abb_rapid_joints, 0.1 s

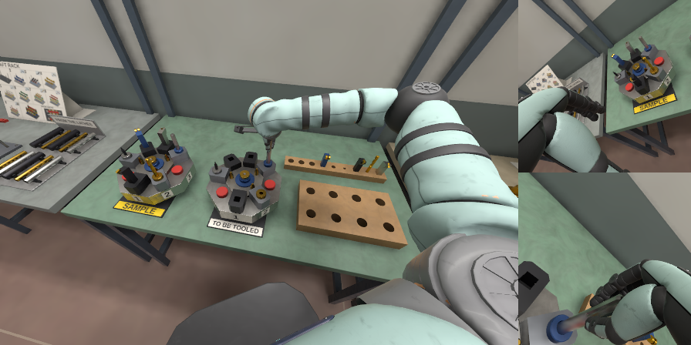R joints 89 59 -85 105 91 -106 139, 537 -223 1046, 2 -3 -100, 80 -60 3, 9, tips 13 29 104, 20 50 105, 5 50 106. L joints 73 140 -33 137 147 -79 55, 270 329 1275, 0 0 -100, -100 0 0, 81, tips 13 10 103, 18 -89 104, 3 -90 105. Torso joints 305. Base. Head -19 44. Camera 104 -26 1433, 63 -23 -74, -33 -95 2
T_ROB_R: MoveAbsJ [89.5,59.4,-84.6,105.4,91.1,-106.2,139.0], vmax, fine, tool0;
T_ROB_R: g_MoveTo 8.6;
T_ROB_R: Set_thumb [12.7,28.6,104.1];
T_ROB_R: Set_index [20.4,50.0,105.3];
T_ROB_R: Set_middle [5.5,49.6,105.5];
T_ROB_L: MoveAbsJ [73.2,140.3,-32.7,136.7,147.2,-79.3,54.8], vmax, fine, tool0;
T_ROB_L: g_MoveTo 80.6;
T_ROB_L: Set_thumb [12.7,10.3,103.3];
T_ROB_L: Set_index [17.8,-89.0,104.3];
T_ROB_L: Set_middle [3.4,-89.5,105.3];
Set_torso [304.7];
Set_base [0.0,0.0,0.0];
Set_head [-19.0,44.0];

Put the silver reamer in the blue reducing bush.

T_ROB_R: MoveAbsJ [88.2,58.6,-85.1,105.1,89.2,-105.3,139.4], vmax, fine, tool0;
T_ROB_R: g_MoveTo 0.0;
T_ROB_R: Set_thumb [13.6,38.1,101.0];
T_ROB_R: Set_index [19.3,44.7,103.5];
T_ROB_R: Set_middle [4.9,44.5,103.3];
Set_base [0.0,-0.1,0.0];
